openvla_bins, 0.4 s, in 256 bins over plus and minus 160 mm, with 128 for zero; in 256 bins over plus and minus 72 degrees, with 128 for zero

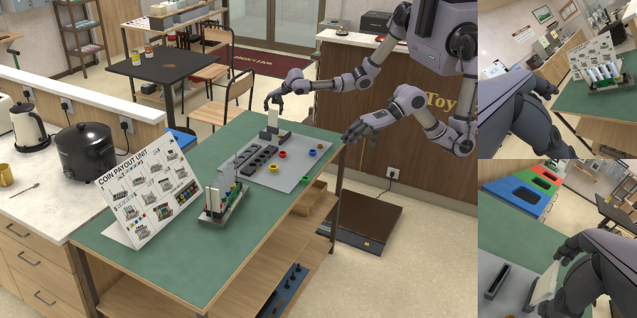R 181 -253 2218, -4 90 44, -77 -31 55, 68, tips 15 5 124, 24 89 125, 5 88 125, -11 40 66, -27 38 59. L 417 -62 1479, -31 82 48, 93 15 35, 96, tips 15 12 123, 26 -105 124, 5 -106 125, -16 -106 122, -40 -102 103. Base. Camera 1116, -3 -84 -53

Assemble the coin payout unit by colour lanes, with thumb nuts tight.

128 128 128 128 128 128 111 128 140 128 127 117 128 128 117 128 128 128 128 128 128 128 128 128 128 128 128 128 255 128 128 128 128 128 128 128 128 128 128 128 128 128 128 128 128 128 128
